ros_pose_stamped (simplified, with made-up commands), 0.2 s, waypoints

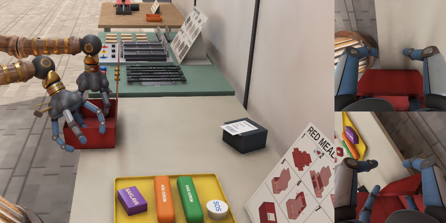R 499 -154 60, 48 -42 -77, 10 90 -43, 112, tips 0 -60 179, 60 0 179, -2 72 180, -60 0 179. L 516 162 23, -2 5 -100, 73 68 2, 105, tips 0 60 179, 60 0 179, 7 -65 179, -56 0 178. Base. Camera 583 -1380 705, 14 90 -41, 99 -14 3
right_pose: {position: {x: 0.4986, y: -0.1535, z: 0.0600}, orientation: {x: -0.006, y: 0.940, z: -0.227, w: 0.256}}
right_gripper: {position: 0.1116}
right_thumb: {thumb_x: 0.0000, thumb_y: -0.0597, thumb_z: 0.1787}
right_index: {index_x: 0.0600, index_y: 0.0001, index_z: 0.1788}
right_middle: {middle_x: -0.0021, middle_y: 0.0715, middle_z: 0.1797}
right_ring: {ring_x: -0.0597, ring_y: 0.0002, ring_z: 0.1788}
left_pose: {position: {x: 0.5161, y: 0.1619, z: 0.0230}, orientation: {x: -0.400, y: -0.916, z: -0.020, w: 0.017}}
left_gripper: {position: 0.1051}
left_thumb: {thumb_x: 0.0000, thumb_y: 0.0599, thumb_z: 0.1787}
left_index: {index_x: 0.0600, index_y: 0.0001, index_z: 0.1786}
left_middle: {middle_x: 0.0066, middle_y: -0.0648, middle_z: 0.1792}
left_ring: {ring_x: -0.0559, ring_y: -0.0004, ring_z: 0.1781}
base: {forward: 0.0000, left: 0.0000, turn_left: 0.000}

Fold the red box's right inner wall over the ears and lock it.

right_pose: {position: {x: 0.4981, y: -0.1622, z: 0.0564}, orientation: {x: -0.006, y: 0.937, z: -0.245, w: 0.249}}
right_gripper: {position: 0.0783}
right_thumb: {thumb_x: 0.0000, thumb_y: -0.0594, thumb_z: 0.1787}
right_index: {index_x: 0.0598, index_y: 0.0002, index_z: 0.1788}
right_middle: {middle_x: 0.0059, middle_y: 0.0375, middle_z: 0.1737}
right_ring: {ring_x: -0.0597, ring_y: 0.0003, ring_z: 0.1787}
left_pose: {position: {x: 0.5137, y: 0.1661, z: 0.0083}, orientation: {x: -0.397, y: -0.916, z: -0.047, w: 0.021}}
left_gripper: {position: 0.0900}
left_thumb: {thumb_x: 0.0000, thumb_y: 0.0604, thumb_z: 0.1786}
left_index: {index_x: 0.0603, index_y: 0.0008, index_z: 0.1790}
left_middle: {middle_x: 0.0026, middle_y: -0.0598, middle_z: 0.1812}
left_ring: {ring_x: -0.0597, ring_y: 0.0016, ring_z: 0.1799}
